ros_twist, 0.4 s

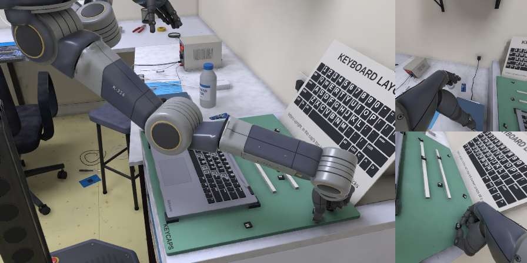R 555 -531 8, 0 0 -100, 81 59 0, 4, tips 17 32 107, 19 58 109, 6 43 75, -10 40 66, -22 39 60. L 451 137 283, 16 -48 -86, -91 -41 6, 96, tips 15 12 123, 21 -106 124, 4 -106 125, -13 -107 122, -28 -104 102. Base. Camera 46 -962 607, 36 77 -53, 90 -43 0

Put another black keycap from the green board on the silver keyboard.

right_twist: {linear: {x: 0.000, y: 0.001, z: 0.015}, angular: {x: 0.00, y: 0.00, z: 0.00}}
right_gripper: {position: 0.000}
right_thumb: {thumb_x: 0.003, thumb_y: 0.007, thumb_z: -0.004}
right_index: {index_x: 0.002, index_y: -0.004, index_z: -0.006}
right_middle: {middle_x: 0.000, middle_y: 0.000, middle_z: -0.009}
right_ring: {ring_x: 0.002, ring_y: 0.000, ring_z: -0.007}
right_little: {little_x: 0.002, little_y: 0.003, little_z: -0.008}
left_twist: {linear: {x: 0.000, y: 0.000, z: 0.000}, angular: {x: 0.00, y: 0.00, z: 0.00}}
left_gripper: {position: 0.096}
left_thumb: {thumb_x: 0.000, thumb_y: 0.000, thumb_z: 0.000}
left_index: {index_x: 0.000, index_y: 0.000, index_z: 0.000}
left_middle: {middle_x: 0.000, middle_y: 0.000, middle_z: 0.000}
left_ring: {ring_x: 0.000, ring_y: 0.000, ring_z: 0.000}
left_little: {little_x: 0.000, little_y: 0.000, little_z: 0.000}
cmd_vel: {linear: {x: 0.000, y: 0.000}, angular: {z: 0.000}}
